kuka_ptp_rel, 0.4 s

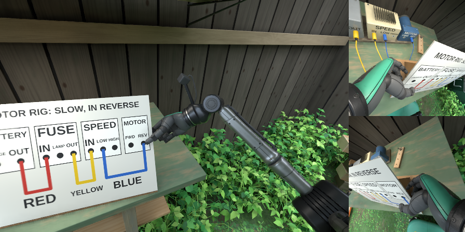R joints 51 41 -29 102 82 -73 70, 545 -82 153, -26 86 -44, 87 1 -50, 30, tips 15 15 124, 15 77 125, 6 44 74, -10 40 66, -21 39 59. L joints 69 70 -53 79 123 -71 34, 552 311 152, -26 -87 -43, -87 1 50, 29, tips 15 -16 124, 15 -78 126, 6 -43 74, -10 -40 66, -22 -39 59. Torso joints 194. Base. Head -18 21. Camera 173 -29 463, 81 -29 -52, -30 -95 6

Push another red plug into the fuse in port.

R: PTP_REL {A1 -2.74, A2 5.57, A3 5.42, A4 0.82, A5 5.80, A6 -2.22, A7 -3.73}
R: GRIP(29.9)
L: PTP_REL {A1 0.43, A2 1.39, A3 1.86, A4 -5.36, A5 1.49, A6 -5.57, A7 -4.08}
L: GRIP(29.4)
